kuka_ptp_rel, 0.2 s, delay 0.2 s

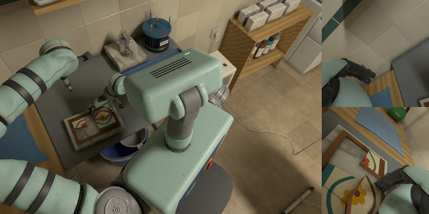R joints 31 31 -37 110 66 -85 31, 435 -72 59, 0 1 -100, 67 74 1, 74, tips 13 -4 105, 17 82 106, 4 83 105. L joints 122 53 -83 110 118 -98 114, 438 43 399, 0 0 -100, -100 0 0, 81, tips 13 10 103, 18 -89 104, 3 -90 105. Torso joints 339. Base. Camera -90 246 1016, 29 -45 -84, -80 -60 5

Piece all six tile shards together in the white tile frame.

R: PTP_REL {A1 0.53, A2 0.10, A3 -0.10, A4 -0.77, A5 0.86, A6 -0.14, A7 -0.66}
R: GRIP(58.8)
